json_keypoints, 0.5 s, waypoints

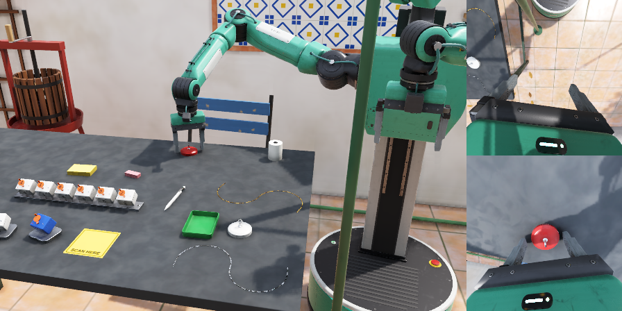R 331 -682 21, 0 0 -100, 59 -81 0, 76. L 626 -4 265, 0 0 -100, 0 100 0, 110. Camera 1555 -36 638, -84 -33 -43, -36 93 -1
{"right": {"points": [331.0, -682.3, 141.2, 302.4, -643.2, 21.4, 358.7, -721.0, 21.0]}, "left": {"points": [626.2, -4.5, 385.1, 625.9, 60.7, 265.2, 626.0, -69.3, 264.9]}}

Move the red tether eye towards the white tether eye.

{"right": {"points": [331.8, -682.3, 129.2, 303.1, -643.3, 9.3, 359.4, -721.0, 9.0]}, "left": {"points": [626.1, -4.2, 385.1, 625.9, 60.9, 265.2, 626.0, -69.1, 265.1]}}
